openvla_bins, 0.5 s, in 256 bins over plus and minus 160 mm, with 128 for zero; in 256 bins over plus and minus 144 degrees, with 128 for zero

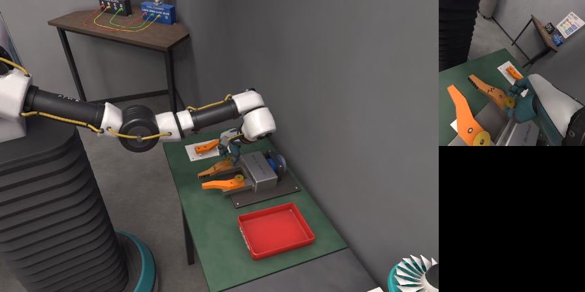R 34 42 992, -1 76 65, -58 -53 62, 21, tips 17 29 125, 24 65 125, 7 64 125, -10 43 56, -22 42 51. Base. Camera 751, 1 -76 -65

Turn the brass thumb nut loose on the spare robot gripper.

128 128 128 127 153 149 93 129 115 130 129 137 129 128 135 129 128 126 132 128 128 131 128 128 128
